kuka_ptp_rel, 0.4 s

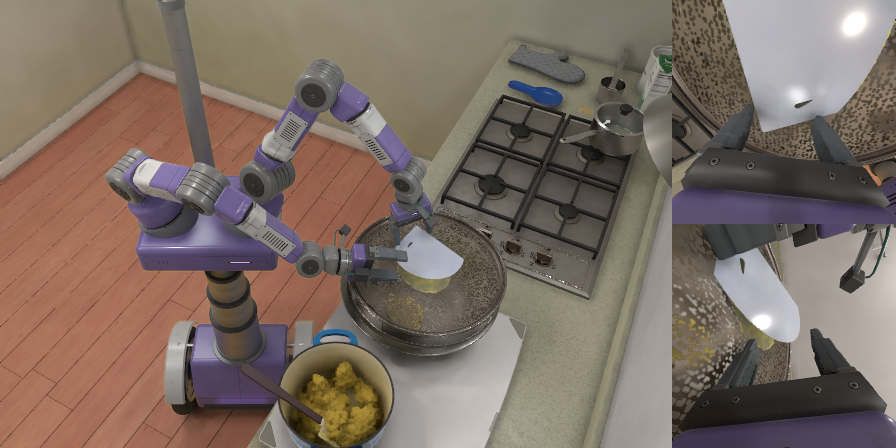R joints -53 75 10 80 127 33 -69, 257 503 238, -7 98 -21, 3 21 98, 72. L joints 53 0 -19 119 -18 37 140, 118 555 202, -4 14 -99, 31 -94 -14, 81. Torso joints 358. Camera 1221 347 1462, -67 0 -74, 0 100 0

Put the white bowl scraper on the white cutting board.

R: PTP_REL {A1 -2.06, A2 5.95, A3 0.31, A4 -10.31, A5 -1.55, A6 -2.11, A7 1.59}
L: GRIP(76.8)
